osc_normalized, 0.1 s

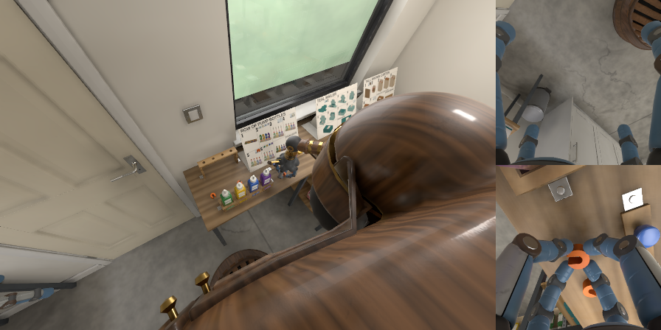R 418 -547 833, 0 0 -100, 33 -94 0, 26, tips 0 -23 179, 22 0 179, 0 22 179, -23 0 179. L 366 514 1194, 0 0 -100, 0 -100 0, 195, tips 0 110 179, 110 0 179, 0 -110 179, -110 0 179. Base. Head -35 55. Camera 92 -41 1732, 47 -33 -82, -57 -82 0

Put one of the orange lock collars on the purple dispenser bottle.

[0.008, 0.034, 0.130, 0.000, -0.001, 0.029, 0.88, 0.000, 0.000, 0.000, 0.000, 0.000, 0.000, 0.000, 0.000, 0.000, 0.000, 0.000, 0.000, 0.000, 0.000, 0.000, 0.000, 0.000, 0.000, -1.00, 0.000, 0.000, 0.000, 0.000, 0.000, 0.000, 0.000, 0.000, 0.000, 0.000, 0.000, 0.000, 0.000, 0.000, 0.000, 0.000, 0.000]
